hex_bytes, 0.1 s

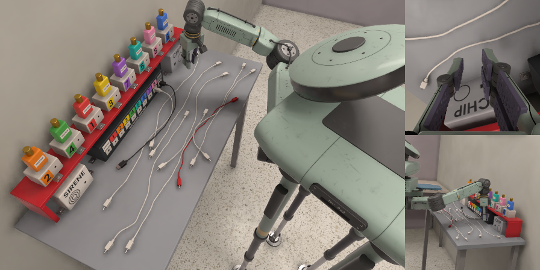R -55 803 996, -10 99 12, -79 -1 -62, 25. Base. Camera 894, 0 80 60, 100 0 0

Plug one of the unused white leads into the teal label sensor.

76972880E8297EB8EECAB800800800
